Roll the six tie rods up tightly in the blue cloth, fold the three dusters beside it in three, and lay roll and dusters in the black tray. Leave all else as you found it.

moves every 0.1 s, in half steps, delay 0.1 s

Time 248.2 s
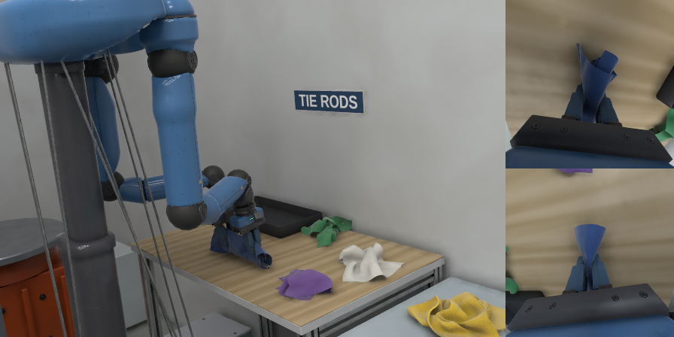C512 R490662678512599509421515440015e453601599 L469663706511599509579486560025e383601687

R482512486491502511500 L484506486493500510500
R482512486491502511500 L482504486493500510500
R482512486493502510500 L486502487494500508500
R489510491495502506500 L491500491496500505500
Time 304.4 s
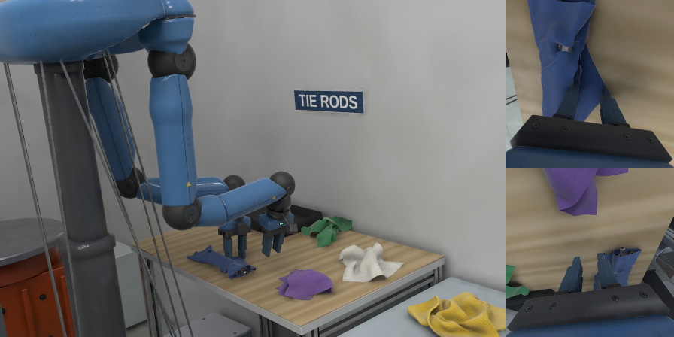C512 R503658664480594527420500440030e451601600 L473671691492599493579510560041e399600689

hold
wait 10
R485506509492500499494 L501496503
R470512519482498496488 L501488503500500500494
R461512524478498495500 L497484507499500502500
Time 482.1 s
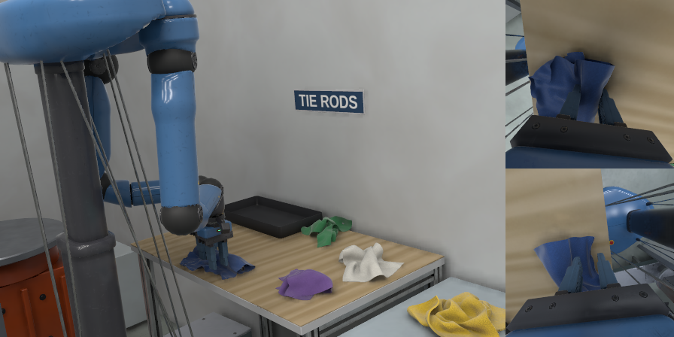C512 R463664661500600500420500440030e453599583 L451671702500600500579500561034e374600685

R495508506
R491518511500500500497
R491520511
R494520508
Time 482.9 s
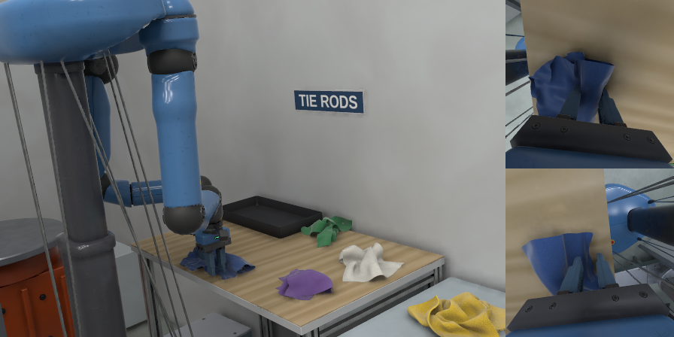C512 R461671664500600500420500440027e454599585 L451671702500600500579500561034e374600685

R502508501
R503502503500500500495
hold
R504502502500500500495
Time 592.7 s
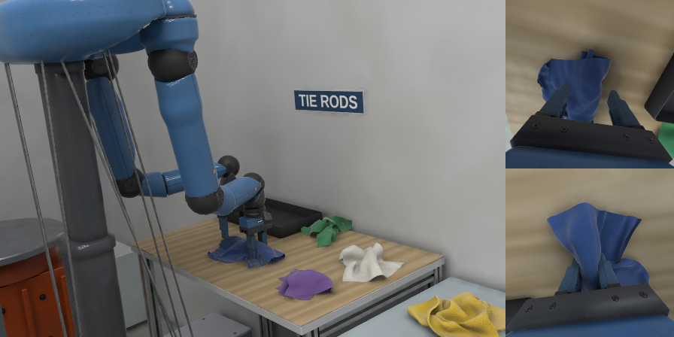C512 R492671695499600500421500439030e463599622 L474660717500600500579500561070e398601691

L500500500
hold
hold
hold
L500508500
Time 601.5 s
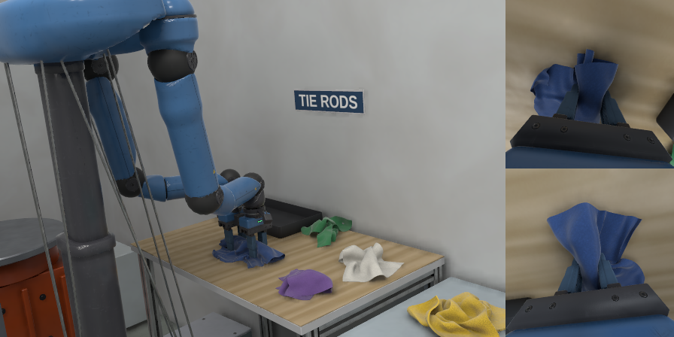C512 R492671695499600500421500439030e463599622 L474671717500600500579500561040e399600692

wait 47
L500500500500500500495
hold
hold
hold
L502500501500500500497
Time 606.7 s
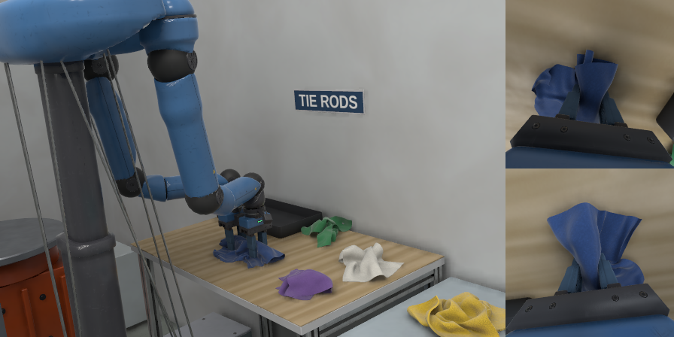C512 R492671695500600500421500439031e463599622 L474671717500600500579500561036e399600692

hold
L500500500500500500495
hold
L500500500500500500495
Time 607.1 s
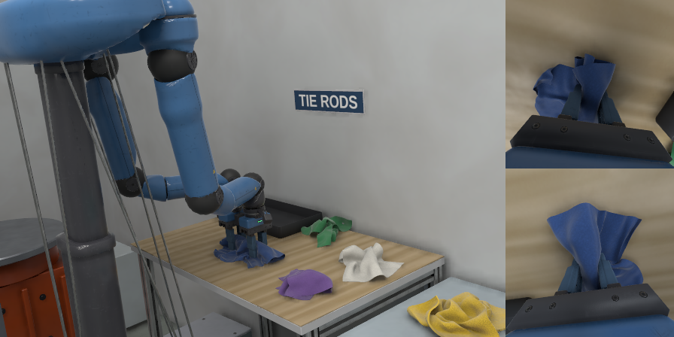C512 R492671695500600500421500439030e463599622 L474671717500600500579500561031e399600692

hold
L502502501500500500495
hold
hold
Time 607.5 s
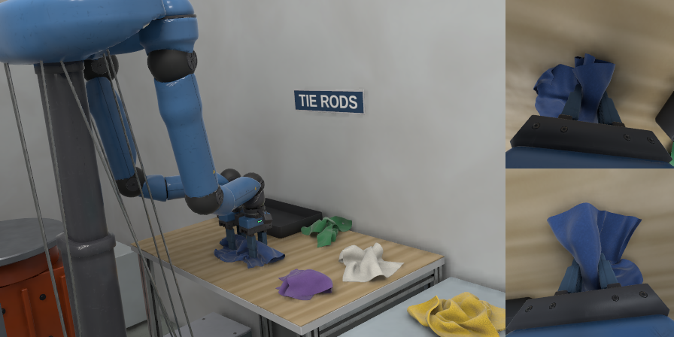C512 R492671695500600500421500439030e463599622 L474671718500600500579500561031e400600692

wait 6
R500502500500500500510
R500500500
R500500500500500500508
hold
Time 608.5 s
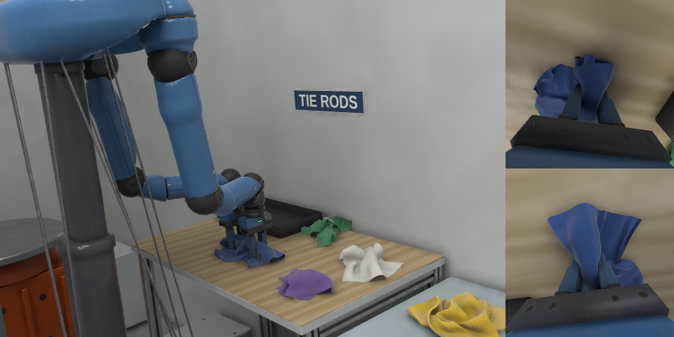C512 R492671695500600500421500439038e463599621 L474671717500600500579500561031e400600692

hold
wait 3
R500498500500500500508
hold
hold
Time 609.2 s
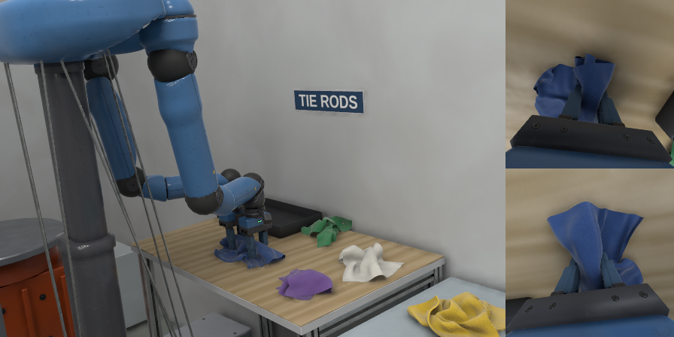C512 R492671695500600500421500439038e463599621 L474671718500600500579500561031e400600692

hold
hold
hold
R501498503500500500508
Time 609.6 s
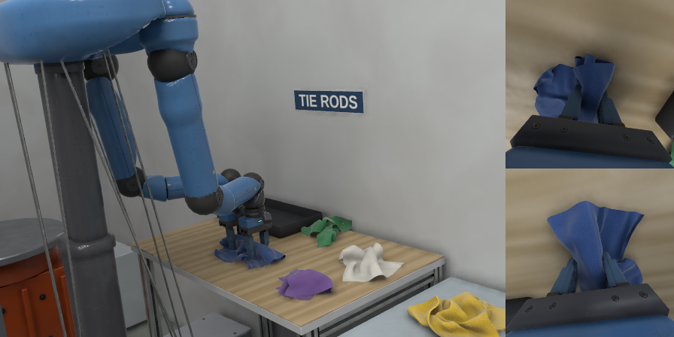C512 R492671695500600500421500439046e463599621 L474671718500600500579500561031e400600692

hold
hold
hold
R501500498500500500508
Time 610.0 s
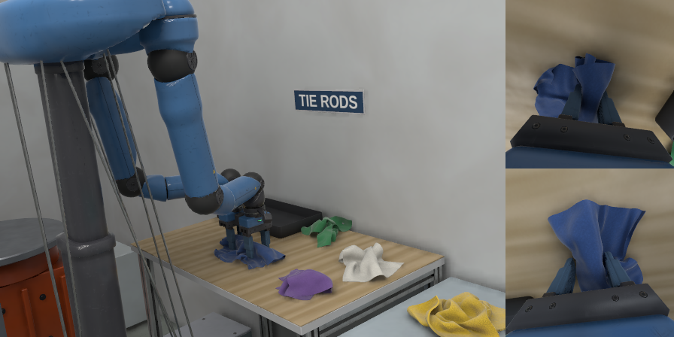C512 R492670695500600500421500439054e463599622 L474671718500600500579500561031e400600692

hold
R500498500
hold
R500492500
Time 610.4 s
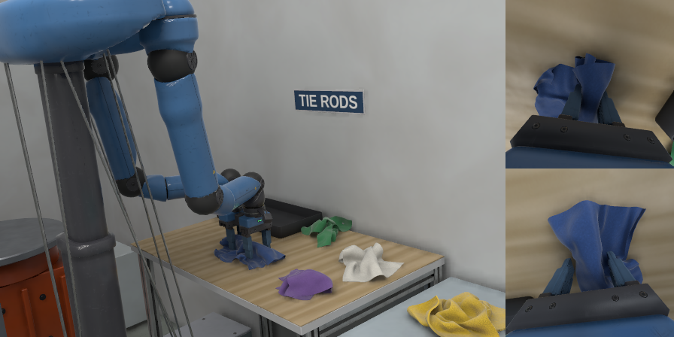C512 R492670695500600500421500439062e463599621 L474671718500600500579500561031e400600692

R501478498
R501466498
R501460498
R500458496
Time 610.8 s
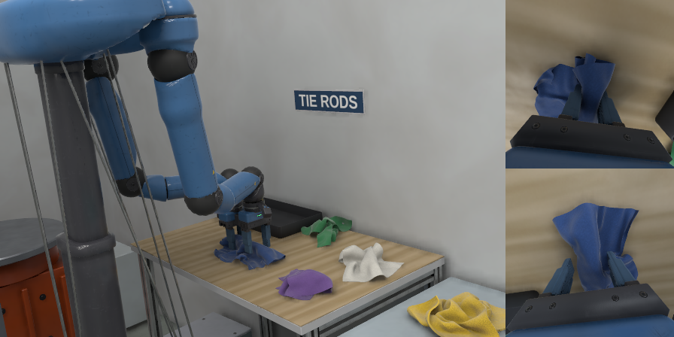C512 R492665695500600501421500439062e462599621 L474671718500600500579500561031e400600692

R498460490
R491470481498500499495
R482484468
R477494459
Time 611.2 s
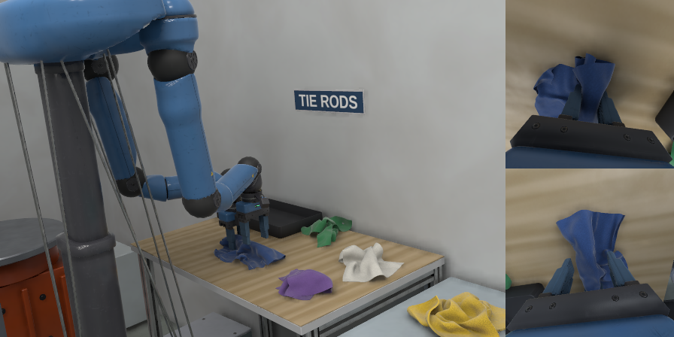C512 R491657691500600500421500439062e461600618 L474671718500600500579500561031e400600692

R474500456
R476506461500500500495
R480516471500500500495
R487526481499500502495
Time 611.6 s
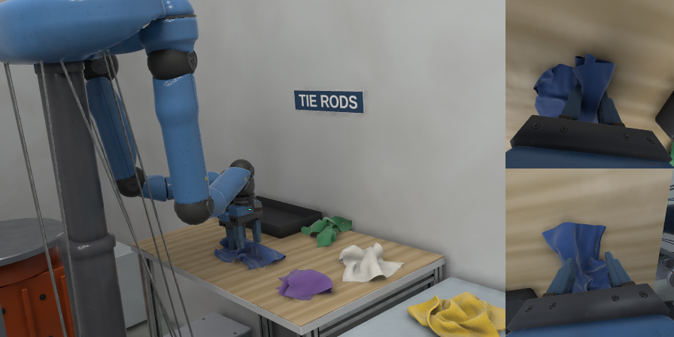C512 R485658682501600500421501439052e457601608 L474671717500600500579500561031e400600692

R493528490499500502495
R495524496500500500495
R498512499500500500495
R500502500500500500495
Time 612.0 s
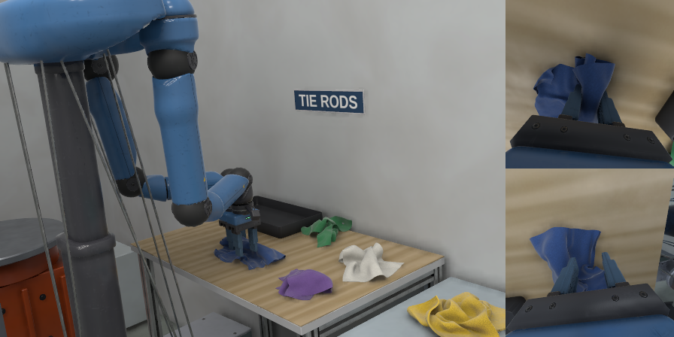C512 R484663680500600500421500439042e456601605 L474671718500600500579500561031e400600692

R500498500500500500495
R500500500500500500495
R499500502500500500495
R499500502500500500495
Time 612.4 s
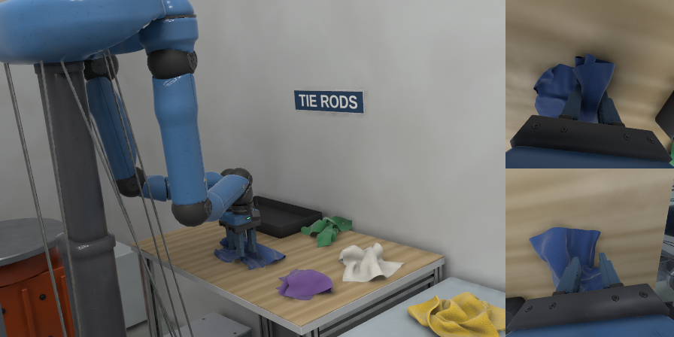C512 R484663680500600500421500439032e456601605 L474671718500600500579500561031e400600692

R500500500500500500495
hold
hold
R501504498
R501512494
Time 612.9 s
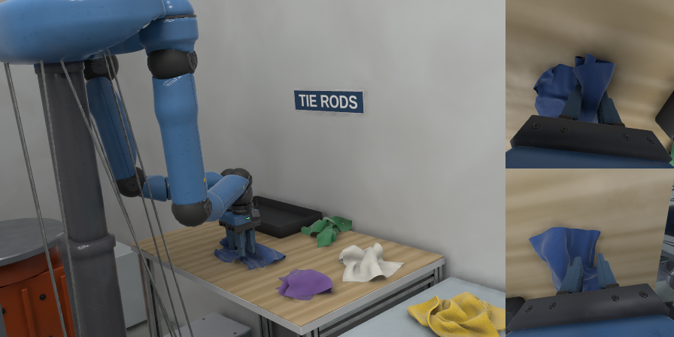C512 R484663680500600500421500439027e456601605 L474671718500600500579500561031e400600692

R501516492
R501516492
R501516492
R501518494
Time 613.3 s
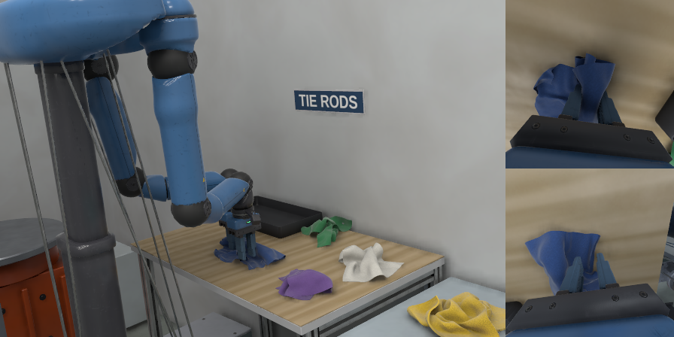C512 R484666679500600500421500439027e456601604 L474671718500600500579500561031e400600692

R500516496
R499512497
R501510498
R500512500
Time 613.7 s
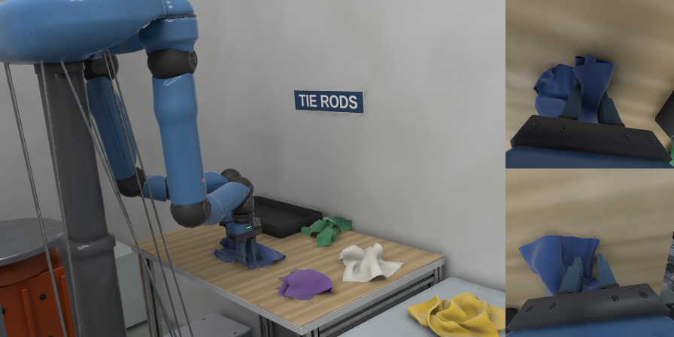C512 R484670677500600500421500439027e455601604 L474671718500600500579500561031e400600692

R500512500
R500510500
R500506500
R500504500500500500496
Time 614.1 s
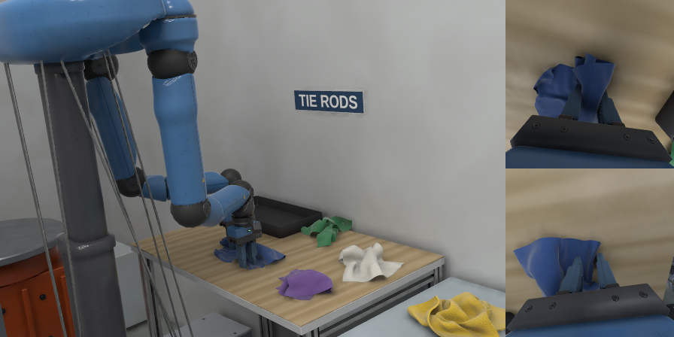C512 R484672677500600500421500439027e455601604 L474671718500600500579500561031e400600692

hold
R502504501500500500495
R504504502
R504504502
R504504502499500502495
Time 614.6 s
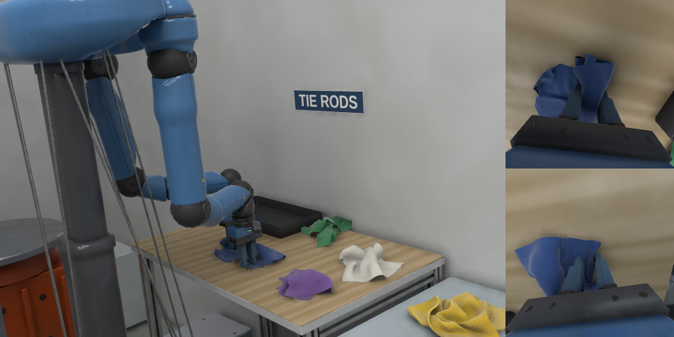C512 R484672678501600501421501439022e455601604 L474671717500600500579500561031e400600692

hold
R502504501500500500495
R504504502
R504504502499500502497
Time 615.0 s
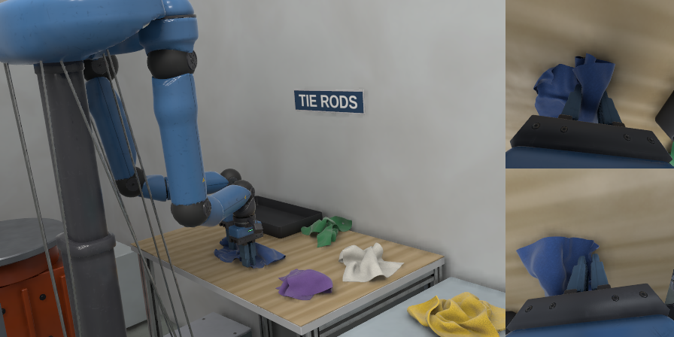C512 R485672678500600501421501439012e456601604 L474671718500600500579500561031e400600692

R503504503
R503504503498500499497
R504504502
R504504502500500500497
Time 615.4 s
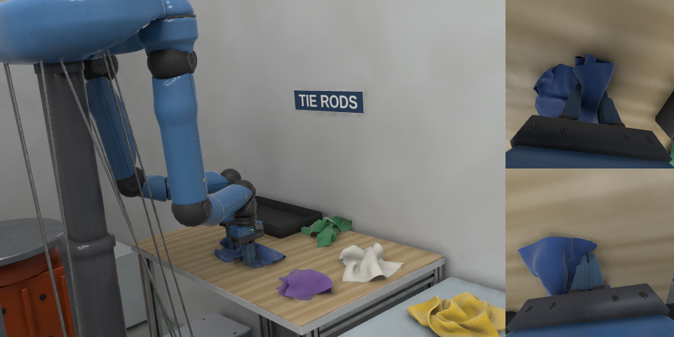C512 R485672679500600500421500439002e456601605 L474671717500600500579500561031e400600692

R504504502
R504504502
R502504501500500500505
hold
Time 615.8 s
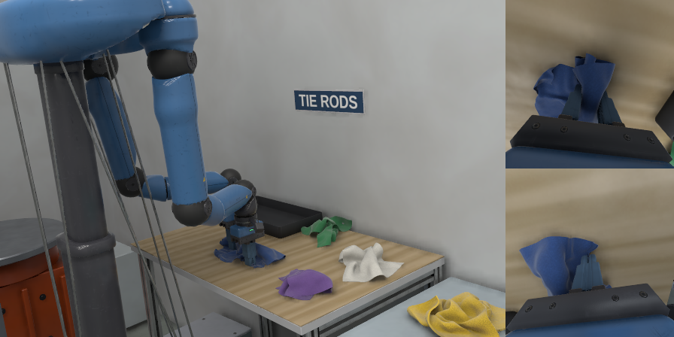C512 R486672679500600500421500439002e456601606 L474671717500600500579500561031e400600692

hold
hold
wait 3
R502502501
R502492501
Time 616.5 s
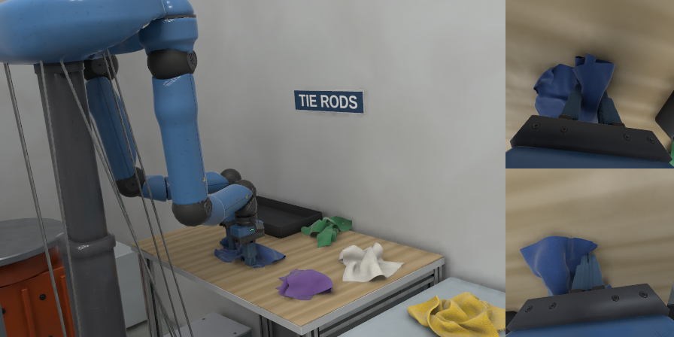C512 R486672679500600500421500439002e456601606 L474671717500600500579500561031e400600692

R504480502
R503472503
R503470503
R503470503
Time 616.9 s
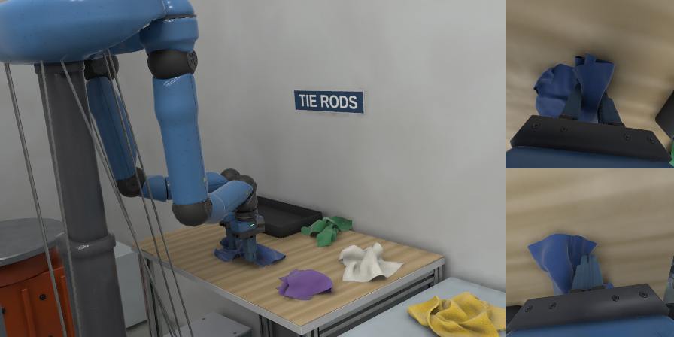C512 R486667679500600500421500439002e456601606 L474671718500600500579500561031e400600692

R503470503
R503470503
R503470503
R502472501
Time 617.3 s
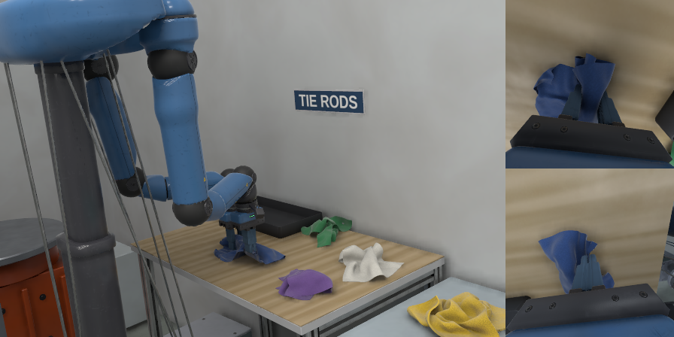C512 R487661680500600500421500439002e456601606 L474671718500600500579500561031e400600692

R502472501
R501472503
R501472503
R501470503
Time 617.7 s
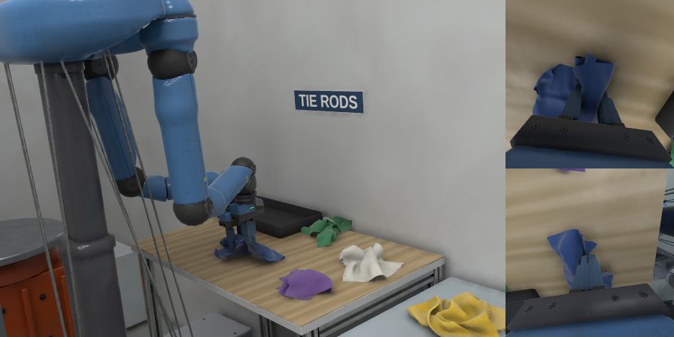C512 R487654680500600500421501439002e457601607 L474671718500600500579500561031e400600692

R499470502
R494476499
R488480497
R485486494
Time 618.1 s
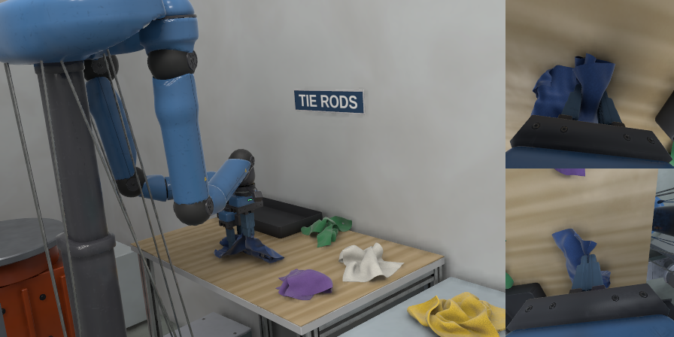C512 R486648680500600500421500439002e457601607 L474671718500600500579500561031e400600692

R484490491
R483494490
R483498490
R483500490
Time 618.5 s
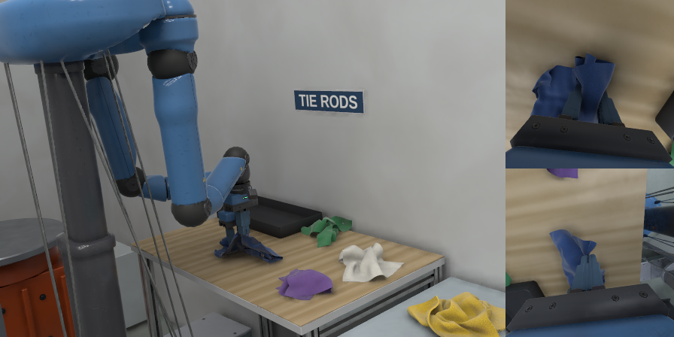C512 R483646678500600500421501439002e456601605 L474671718500600500579500561031e400600692

R482498492
R489498495499500502500
hold
hold
